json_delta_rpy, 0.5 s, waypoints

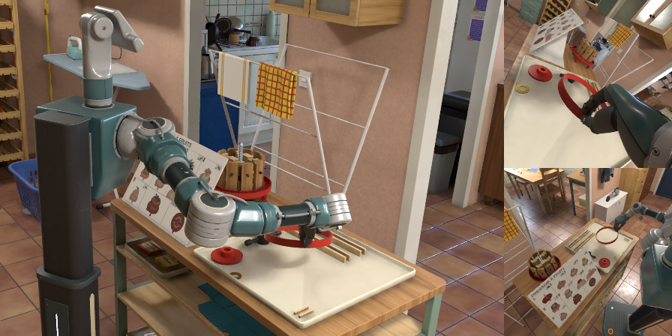R 211 -539 152, 23 15 -96, 82 51 27, 0, tips 16 42 124, 24 55 126, 9 55 125, -9 40 59, -20 38 54. Base. Camera -1237 -945 903, 87 35 -35, 39 -92 5

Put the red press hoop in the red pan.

{"arm": {"position": {"x": 142.1, "y": 114.8, "z": 51.9}, "rotation": {"roll": 2.8, "pitch": -4.0, "yaw": 4.1}, "thumb": {"thumb_x": 2.3, "thumb_y": 25.0, "thumb_z": -12.8}, "index": {"index_x": -3.0, "index_y": -13.3, "index_z": -5.5}, "middle": {"middle_x": -3.3, "middle_y": -13.1, "middle_z": -7.3}, "ring": {"ring_x": -0.2, "ring_y": 0.2, "ring_z": 0.1}, "little": {"little_x": 0.6, "little_y": -0.1, "little_z": 0.2}}, "base": {"forward": -0.1, "left": 0.0, "turn_left": 0.0}}
